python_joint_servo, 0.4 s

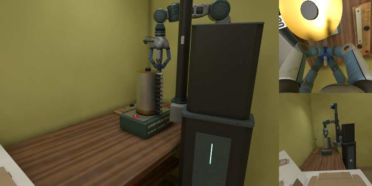R joints 9 -114 12 89 1 79 92, 127 341 337, 0 0 -100, 98 22 0, 18, tips 0 -18 156, 18 0 157, 0 18 157, -19 0 157. Torso joints 578. Base. Camera -922 -41 478, 87 42 -26, 43 -90 0
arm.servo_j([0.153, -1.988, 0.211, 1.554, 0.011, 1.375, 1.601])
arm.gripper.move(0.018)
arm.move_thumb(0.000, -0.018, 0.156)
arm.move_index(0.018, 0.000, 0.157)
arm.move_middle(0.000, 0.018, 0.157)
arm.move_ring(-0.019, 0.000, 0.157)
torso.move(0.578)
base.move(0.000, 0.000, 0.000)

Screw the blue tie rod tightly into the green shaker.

arm.servo_j([0.229, -2.050, 0.257, 1.487, 0.014, 1.398, 2.308])
arm.gripper.move(0.003)
arm.move_thumb(0.000, 0.002, 0.145)
arm.move_index(-0.012, 0.000, 0.137)
arm.move_middle(0.000, -0.013, 0.137)
arm.move_ring(0.012, 0.000, 0.137)
